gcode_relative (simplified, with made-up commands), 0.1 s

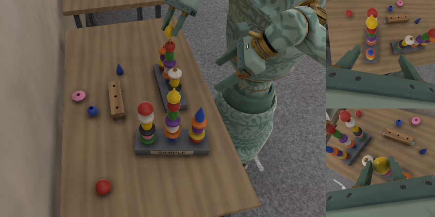R 473 7 298, 57 30 -77, 45 -89 -2, 38. L 441 294 336, 55 -32 -77, -50 -86 0, 90. Base. Camera 768 720 826, -22 -58 -78, -93 36 0

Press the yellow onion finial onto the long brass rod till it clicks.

T1 G91 G1 X0.1 Y-0.4 Z-2.8 A0.0 B0.0 C0.0 S29.7
